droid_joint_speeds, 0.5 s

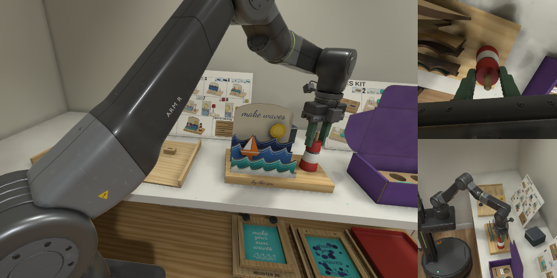R joints 42 54 46 0 80 114, 511 -495 121, 0 0 -100, 41 -91 0, 38. Torso joints 442. Base. Camera -99 -218 377, 91 7 -41, 10 -99 5

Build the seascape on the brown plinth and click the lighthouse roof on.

[0.00, 0.01, 0.02, 0.00, -0.03, 0.00, 0.53, 0.000, 0.000, 0.000, 0.000]
